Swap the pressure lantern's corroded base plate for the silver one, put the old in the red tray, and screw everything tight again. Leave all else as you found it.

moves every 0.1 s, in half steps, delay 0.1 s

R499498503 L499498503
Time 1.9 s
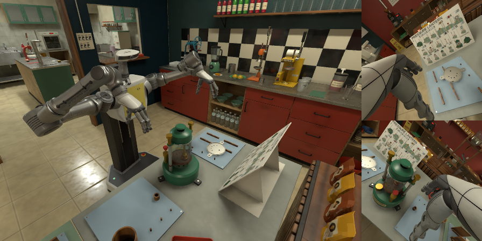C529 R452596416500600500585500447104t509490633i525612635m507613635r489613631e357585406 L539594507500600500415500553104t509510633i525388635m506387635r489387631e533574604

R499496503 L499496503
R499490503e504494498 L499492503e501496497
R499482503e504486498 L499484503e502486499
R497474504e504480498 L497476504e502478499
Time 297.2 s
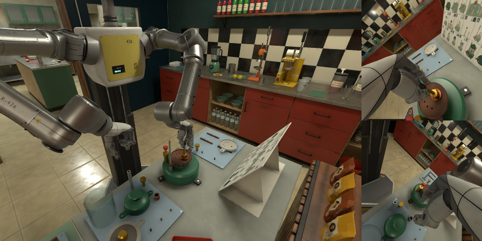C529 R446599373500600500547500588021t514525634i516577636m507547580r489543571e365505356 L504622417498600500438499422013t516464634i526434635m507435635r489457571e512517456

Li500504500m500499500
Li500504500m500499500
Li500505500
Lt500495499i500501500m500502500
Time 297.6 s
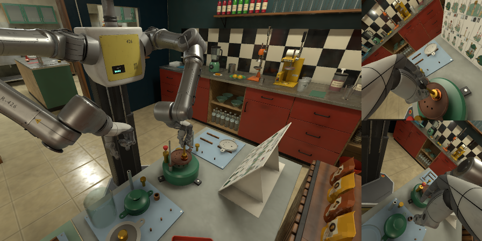C529 R446599373500600500547500588021t514525634i516577636m507547580r489543571e365505356 L505622417498600500438499422012t516465634i526438635m507435635r489457571e512517456

Lt501491498i499502499m500505499r500499497
Lt501493498m500504499r500500497
L498498504499496498500t500494498i499503498r500500497
L499498506499476498500t500493498i499504498m499504498r500500497
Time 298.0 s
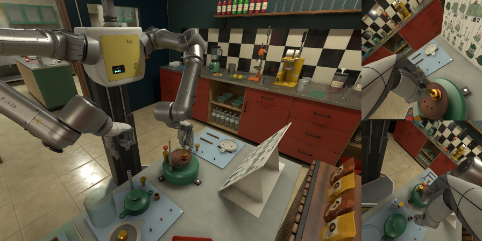C529 R446599373500600500547500588021t514525634i516577636m507547580r489543571e365505356 L504622417498600500438499422009t516463634i526439636m507437635r489456569e512517456

L499498506500450500500t500491498r500500497
L499498506501424502500t500491498m499505498r500500497
L501498504501404502500t501489496i499505498r500499497
L501498504500396500500t501488496r500499497
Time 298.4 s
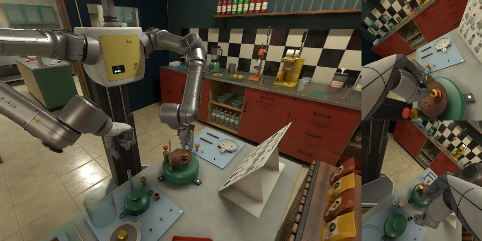C529 R446599373500600500547500588021t514525634i516577636m507547580r489543571e365505356 L504622417499600500469500405008t516462634i526439635m506438635r489456565e514522458

L499498506500394500500t500487496i499506498m500505498r500499497
L499498506500394500500t500488496m500506497
L499498506500394500500t500488496r500499498
L499498506498394501500t500488496
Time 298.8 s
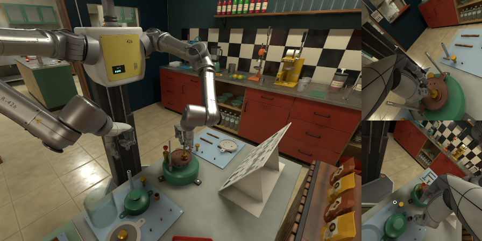C529 R446599373500600500547500588021t514525634i516577636m507547580r489543571e365504356 L505622417500600501548501412007t517462634i526440635m506438635r489455562e522532466

L499498506498394501500t500488496r500498499
L499498506500394503500t500488496
L499498506498394501500t500488496i498504498e560498588
L499496506498394501500t500488496
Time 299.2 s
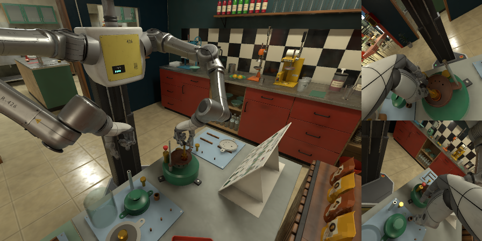C529 R446599373500600500547500588021t514525634i516577636m507547580r489543571e365504356 L505622417500600501599501484006t517461634i526440635m506438635r489453560e539533487

L498496507498394501500t499488496
L499496506498394501500t499488496
L498498504497394500500t499488496
L495498504497392500500t499489496
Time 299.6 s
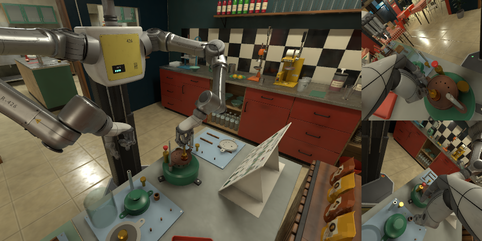C529 R446599373500600500547500588021t514525634i516577636m507547580r489543571e365504356 L505622418499600502586500552007t517461634i525439634m506437635r489453560e547529499

L492496503498394501500t499489496
L491496502498396501500t498489496e444374402
L494494499499394498500t498488496i500504499e437414405
L498494501500392497500t499487496i500502500e457468437
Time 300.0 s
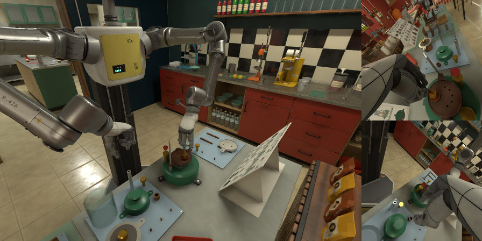C529 R447599373500600500547500588021t514525634i516577636m507547580r489543571e365505356 L503622417496600500511500599007t516463634i524442634m506438634r489453560e539503485

R498496504 L504496505501394494500t499486496i500500501e482520466
L503498508502394493500t498486495e499562486
L503500508504394495500t498486496m500507497e493578480
Re507498500 L502500506505396496500t498487496i500502499m500509496
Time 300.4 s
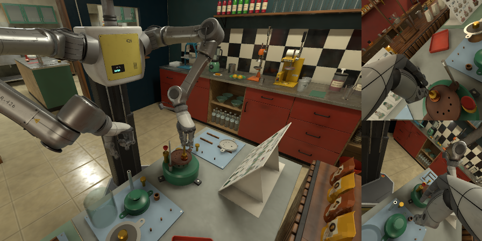C529 R446599373500600500547500588021t514525634i516577636m507547580r489543571e365504356 L504622417497600499443499582007t517462634i525441635m507436635r489453560e538509482

L501498504505394496500t498488496i499504498
L498498504504394495500t498487496m499507497
L499498506502406496500t498487496m499507497e460542458
L498498507503444498500t497487496
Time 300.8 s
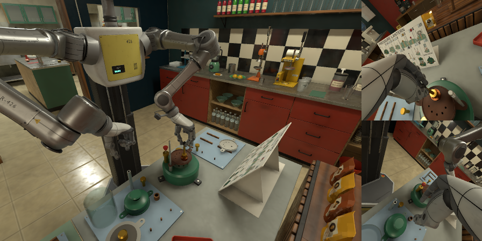C529 R446599373500600500547500588021t514525634i516577636m507547580r489543571e365504356 L504622417498600499401498515007t517462634i525440635m507437635r489453560e531520473

Lt497487496
Lt497488496m500508497
Lt497488496
L498498504500500500500t497488496
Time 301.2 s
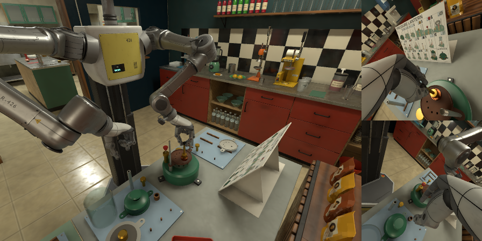C529 R446599373500600500547500588021t514525634i516577636m507547580r489543571e366503356 L504622417498600500401498490007t517461634i525439635m506437635r489453560e528523470

Lt497488496
Lt496488496
Lt496488496
L500498503500500500500t496488496
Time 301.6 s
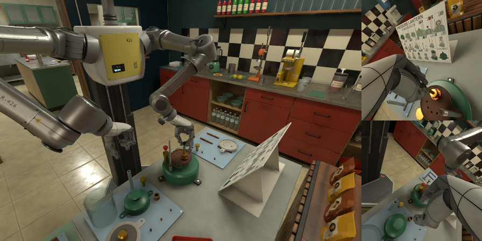C529 R446599373500600500547500588021t514525634i516577636m507547580r489543571e366503356 L504622417498600500401498489007t517461634i525439635m507437635r489453560e528523470

Lt496488496m500508496
Lt496488496
Lt496488496
L500498503500500500500t496488496i500504499
Lt496488496
Lt495488496
Lt495488496
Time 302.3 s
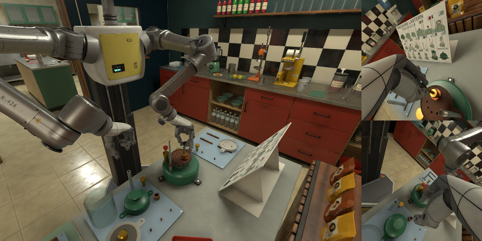C529 R446599373500600500547500588021t514525634i516577636m507547580r489543571e366503356 L504622417498600500401498488006t517461634i526440635m507437635r489453560e528523470

Lt495488496
L499498506500508500500t498494498i499502499m500504498
L499498506499518498500t500499500i500499500m500501500
L499498506499532498500t500501500m500499500
L500498507498550501500t500501500
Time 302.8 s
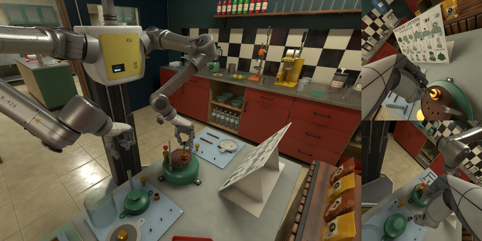C529 R446599373500600500547500588021t514525634i516577636m507547580r489543571e366503356 L504622417499600500400499498008t516462634i526439635m507436635r489453560e528523470

L499498506498568501500t500501500i500499500m500499500e524476524
L499498506498586501500m500499500
L499498506498596501500t499504500i500495500m500495500e539470548
L499498506498598501500t499507500i500490500m500492500r500502505e542470554
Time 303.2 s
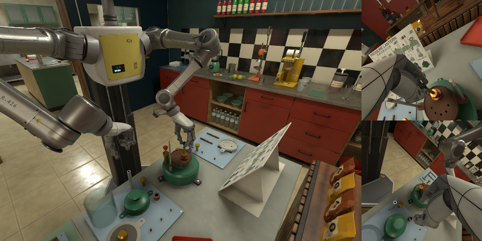C529 R446599373500600500547500588021t514525634i516577636m507547580r489543571e365503356 L504622417499600501414499552011t516463634i526437635m507435635r489453560e534518476

L499498506497600502500i499491500m500494500e541472559
L501498504497600502500i499495500r500501506
L502498506497600502500r500501506e532492558
L502498506498600504500r500501505
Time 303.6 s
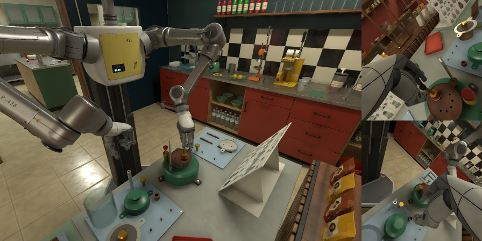C529 R446599373500600500547500588021t514525634i516577636m507547580r489543571e366503356 L504622417500600500473500596026t515470634i526428635m507428635r489455566e541512487

L504498505500600503500r500501504
L505498504500600503500r500501502
L504498505498600504500
L502498503498598504500
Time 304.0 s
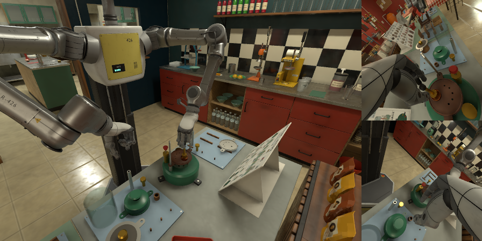C529 R446599373500600500547500588021t514525634i516577636m507547580r489543571e365503356 L504622418500600501547500588026t515470634i525428635m507428635r489456571e546512496

L504498502498598501500
L501498502500598500500
L501498502501598502500
L500496500501600502500
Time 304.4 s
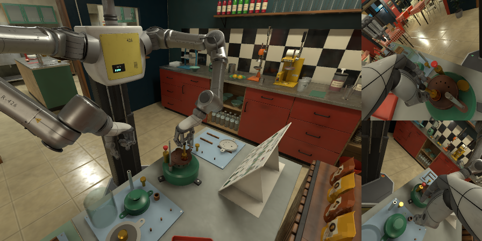C529 R446599373500600500547500588021t514525634i516577636m507547580r489543571e365503356 L504622418500600499595500532026t515470634i525428635m507428635r489457571e544519492

L500496500500600500500
L500498500500598500500
L501498502502598499500
L498498501502600499500
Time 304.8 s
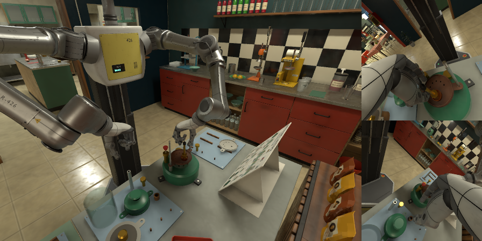C529 R446599373500600500547500588021t514525634i516577636m507547580r489543571e365503356 L505622417498600499591501458026t515470634i525428635m507428635r489457571e534524477

L497496500500600497500
L498496501500600497500e435508442
L497498502500600497500
L497498502500600497500e452498461
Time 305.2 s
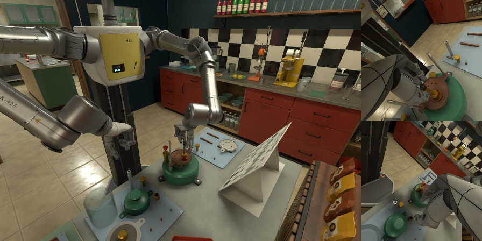C529 R446599373500600500547500588021t514525634i516577636m507547580r489543571e365503356 L505622417498600499537500407026t515470634i525428635m507428635r489457571e521525463

L498496501500576497500
L500496503500536497500
hold
hold
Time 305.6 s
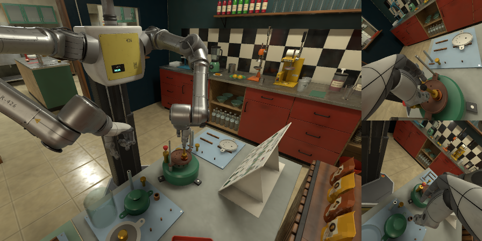C529 R446599373500600500547500588021t514525634i516577636m507547580r489543571e366503356 L504622417499600500494500400026t515470634i525428635m507428635r489457571e515522458

hold
Lt501497500i500503500m500504500
Lt501495500i500505500m500505500
Lm500505500
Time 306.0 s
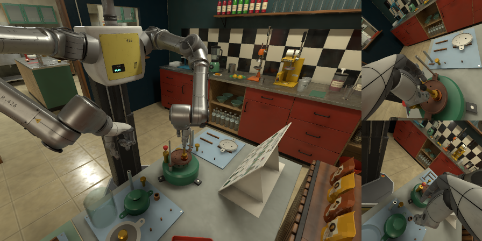C529 R446599373500600500547500588021t514525634i516577636m507547580r489543571e366503356 L505622417499600500494500400023t515469634i525429635m507430635r489457571e514522458

L500498503t501496500i500505500m500506500
Lt501496500i500505500m500505500
Li500505500m500506500
Lt501496500i500505500m500501500
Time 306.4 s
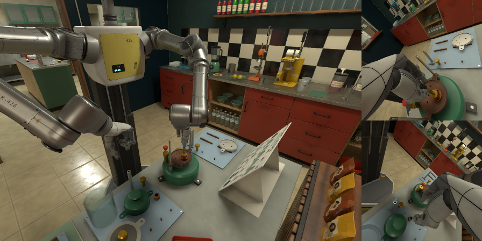C529 R446599373500600500547500588021t514525634i516577636m507547580r489543571e365503356 L505622417499600500494500400011t516464634i526437635m507436636r489457571e514522458

Lt500501500i500505500
Li500505500
Lt500495499i499502499m499505498
Lt501489497i499503498m499507497r500500497
Lt501490498
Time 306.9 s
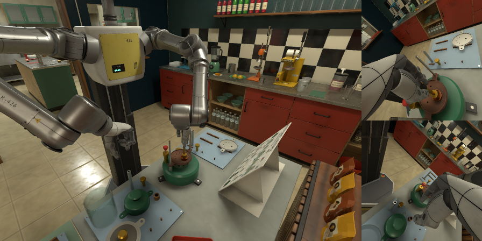C529 R446599373500600500547500588021t514525634i516577636m507547580r489543571e366503356 L505622417499600500494500400010t516464634i526440636m507437636r489457571e514522458

L500498503500488500500t501490497i499504498r500500497
L498498504500468500500t501490497i499505498r500500497
L499498506500442500500t500490497m500506498r500500497
L501498504500416500500t500491497r500500497
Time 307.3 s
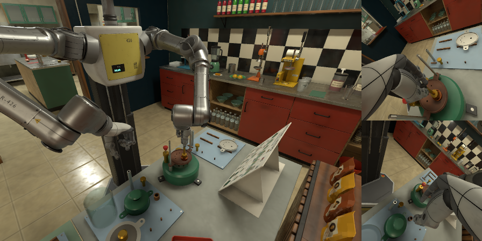C529 R446599373500600500547500588021t514525634i516577636m507547580r489543571e365503356 L505622417499600500505500400007t516462634i526439635m506438635r489457568e515524459

L499498506501402502500t500490497r500499497
L500498507500400503500t500489496i499505498m500507497r500499497
L499498506498398501500t500487496i498506498r500499497
L499498506500398500500t500486495r500499497
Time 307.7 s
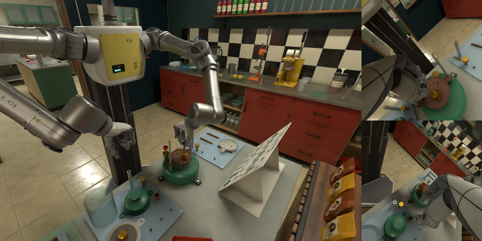C529 R446599373500600500547500588021t514525634i516577636m507547580r489543571e365503356 L505622417499600501568501427007t516462634i526440635m507438636r489456564e526529468

L499498506500398500500t500486495e560498575
L499498506498398501500t500486496m499508497r500499499
L499498506498398501500t500487496r500498499
L499498506498396501500t500487496
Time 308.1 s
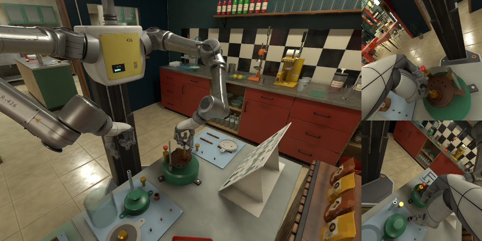C529 R446599373500600500547500588021t514525634i516577636m507547580r489543571e365503356 L505622417500600501600500495007t517462634i525440635m507438636r489455561e539528485

L499498506498398501500t500487495
L499498506498398501500t500487495
L498498504498398501500t499487496i499506498m500508496
L495498504498398501500t499487496
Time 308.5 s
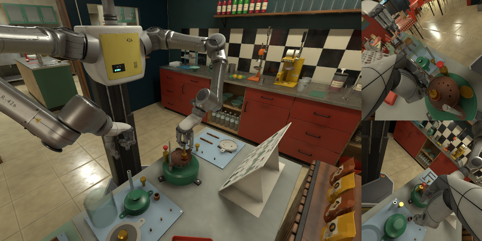C529 R446599373500600500547500588021t514525634i516577636m507547580r489543571e365503356 L504622418499600501574500567006t517461634i525440635m506438636r489453560e547522498

L495496504500398500500t499487496e468416439
L496496501499398498500t499486496
L498496501500400497500t499486496i499504499e466482446
L498496504500398497500t499485495i499503499m500507497e486534475
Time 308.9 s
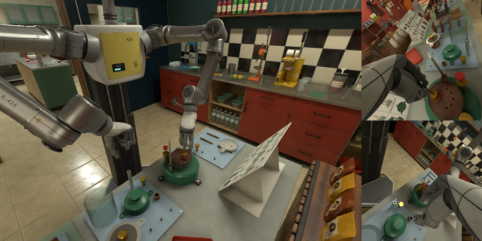C529 R446599373500600500547500588021t514525634i516577636m507547580r489543571e366503356 L504622417497600500505500600007t516463634i525441635m507439635r489453560e542505489

L500498507502398496500t499484494i500502499m500506497e490552477
L499500506504400495500t499484495
L498500504505400496500t499486495i499505498e462536441
L497498502503398498500t498487495e455534439
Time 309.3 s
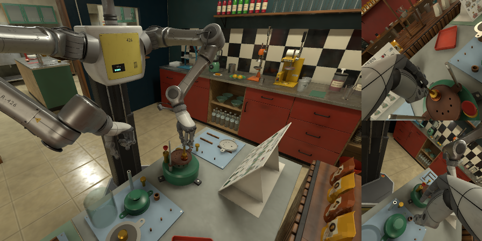C529 R446598373500600500547500588021t514525634i516577636m507547580r489543571e366503356 L504621417497600500434498575007t517462634i526440635m507438635r489453560e539513483

L500498503502398496500t498487495m499508496
L500498503502398496500t498487496i499504499e455536449
L498498504503422498500t498486496m499508497
L496496505503464498500t498486496
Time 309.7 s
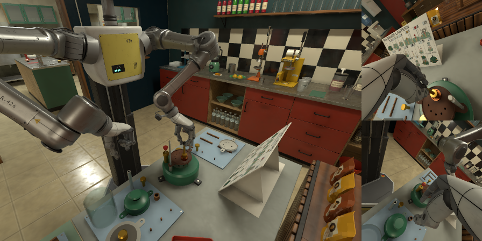C529 R446599373500600500547500588021t514525634i516577636m507547580r489543571e365504356 L504622417498600499400498507007t516462634i526441635m507438635r489453560e530521472

Lt498486495
L499498506502500499500t498487495
Lt498487496i498505498m500508496
Lt498487496
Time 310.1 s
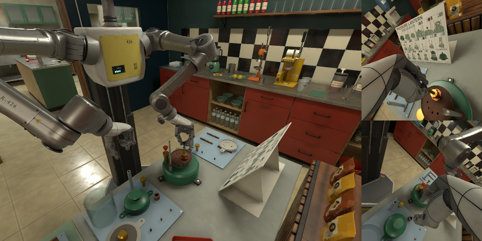C529 R446599373500600500547500588021t514525634i516577636m507547580r489543571e365504356 L504621417499600500400499490006t517462634i526440635m506438636r489453560e528522470

L500498503500500500500t498487496
Lt497487496
Lt497487495i499505498
Lt497487495
Lt497487495
Lt497487496
Lt497487496
Lt497487496
L500498503500502500500t498491497i499503499m500506498
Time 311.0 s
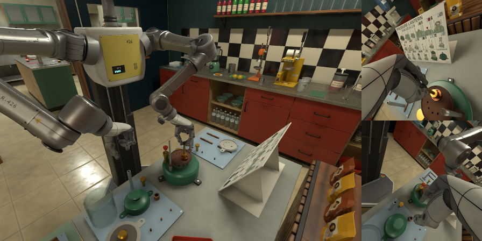C529 R446599373500600500547500588021t514525634i516577636m507547580r489543571e365504356 L504621417499600500400499490007t517462634i526440635m507438635r489453560e528522470

L498498504500510500500t499497499i500501499m500502499
L499498506500522500500t500501500i500499500m500499500
L499498506498540501500
L499498506498560501500t500501500i500499500m500499500e521480521
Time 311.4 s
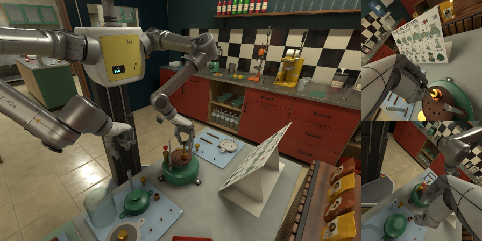C529 R446599373500600500547500588021t514525634i516577636m507547580r489543571e365504356 L504621417499600501400499503009t516463634i526438635m507437636r489453560e529522471

L499498506497584500500t500501500m500499500
L498498504497600500500t500503500i500497500m500496500e539470548
L498498504498606501500t499507500i500491500m500492500r500502504e540470555
L499500506498606504500i499491500r500501505e546472566
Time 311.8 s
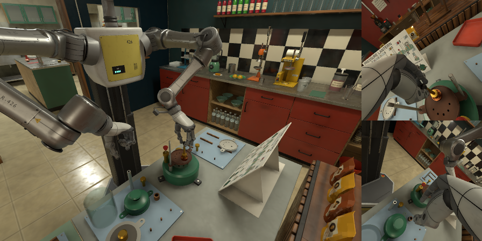C529 R446598373500600500547500588021t514525634i516577636m507547580r489543571e365504356 L504621417500600501423500563014t516465634i526436635m507434636r489453560e535516478

L502500506498608504500t499504500r500501506
L502498506497608502500i500498500r500501506e537488565
L502498506497606502500r500501505
L502498506498608504500r500502504
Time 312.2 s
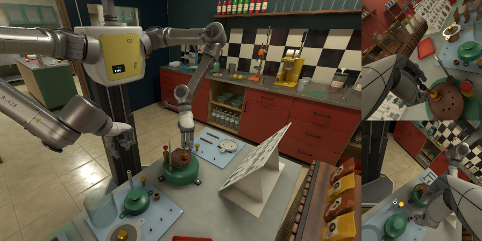C529 R446599373500600500547500588021t514525634i516577636m507547580r489543571e365503356 L504621417500600500493500600026t515470634i526428635m507428636r489455568e543511490

L504498505498608504500
L505498504500606503500r500501502
L505500504500606503500r500500501
L502498503500606503500
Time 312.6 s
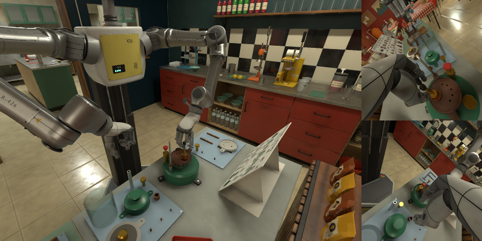C529 R446599373500600500547500588021t514525634i516577636m507547580r489543571e365503356 L504621418500600500567500574026t515471634i526428635m507428636r489457571e546514497

L501498502498606501500
L501498502500606500500
L500498500501606502500
L500498500501606502500
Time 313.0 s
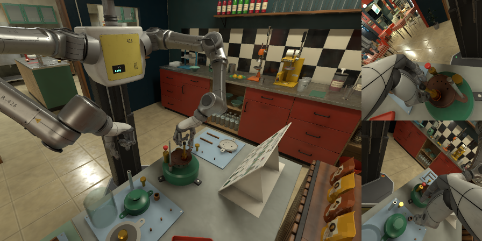C529 R446599373500600500547500588021t514525634i516577636m507547580r489543571e365503356 L505622418499600499600501502026t515471634i526428635m507428636r489457571e541521486

L498498501502606499500
L498496501500606497500
L497496500500606497500
L496498501500606497500e432512438
